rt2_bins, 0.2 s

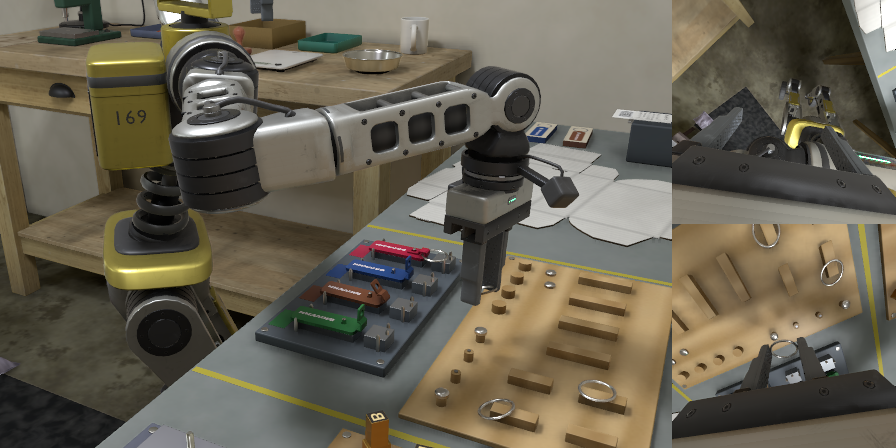R 293 -512 80, -4 -4 -100, -81 -59 5, 36. L 180 214 303, 0 0 -100, 0 -100 0, 110. Base. Camera -52 -1162 457, 24 89 -39, 96 -26 0

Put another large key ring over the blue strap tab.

0 122 166 128 130 125 141 181 128 128 128 128 128 128 0 128 128 128
